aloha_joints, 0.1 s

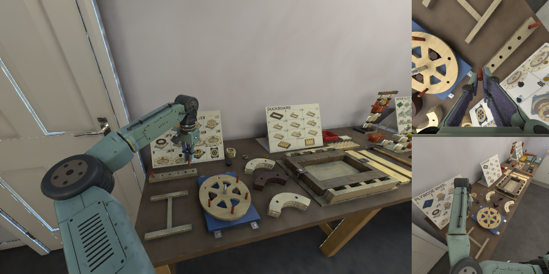R joints -40 106 77 89 -105 -103 -2, 754 -55 142, 0 1 -100, 76 65 0, 9. Torso joints 578. Base. Camera 244 -19 534, 85 -19 -49, -21 -98 0
[-0.705, 1.842, 1.351, 1.549, -1.840, -1.793, -0.035, 0.07, 0.578, 0.000, 0.000, 0.000]

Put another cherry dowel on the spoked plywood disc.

[-0.631, 1.848, 1.353, 1.583, -1.858, -1.780, -0.145, 0.05, 0.580, 0.000, 0.000, 0.000]
